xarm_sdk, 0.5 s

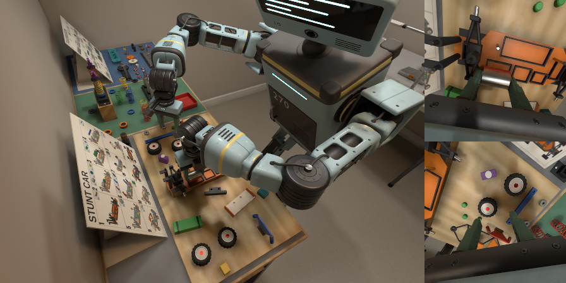R 536 -191 141, 0 -1 -100, 69 -72 0, 54. L 532 30 100, 1 0 -100, -100 0 -1, 49. Base. Camera 709 437 742, -35 -59 -73, -88 48 4
right.set_servo_cartesian([535.6, -191.2, 141.1, 179.9, 0.4, 44.0])
right.set_gripper_position(417)
left.set_servo_cartesian([532.1, 29.8, 99.7, -179.6, 0.1, -90.3])
left.set_gripper_position(379)
base.move(0.0, 0.0, 0.0)

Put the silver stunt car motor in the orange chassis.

right.set_servo_cartesian([535.6, -191.4, 141.1, 179.9, 0.4, 44.0])
left.set_servo_cartesian([527.7, 28.9, 81.0, -180.0, -0.2, -90.3])
left.set_gripper_position(304)
base.move(0.1, 0.0, 0.0)
